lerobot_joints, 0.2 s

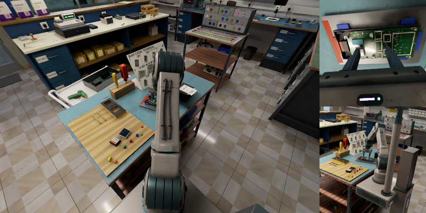R joints 48 47 9 84 -5 48 29, 512 -393 52, 6 2 -100, -92 -38 -7, 60. Torso joints 550. Base. Camera -19 94 704, 51 -49 -70, -69 -72 0
{"j1.pos": 48.1, "j2.pos": 47.0, "j3.pos": 9.2, "j4.pos": 84.0, "j5.pos": -4.7, "j6.pos": 47.6, "j7.pos": 28.7, "grip.pos": 54, "t1.pos": 550.2, "forward.pos": 0.0, "left.pos": 0.0, "turn_left.pos": 0.0}

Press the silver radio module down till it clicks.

{"j1.pos": 47.2, "j2.pos": 47.0, "j3.pos": 8.3, "j4.pos": 82.6, "j5.pos": -5.4, "j6.pos": 49.7, "j7.pos": 29.5, "grip.pos": 54, "t1.pos": 549.8, "forward.pos": 0.1, "left.pos": 0.0, "turn_left.pos": 0.0}
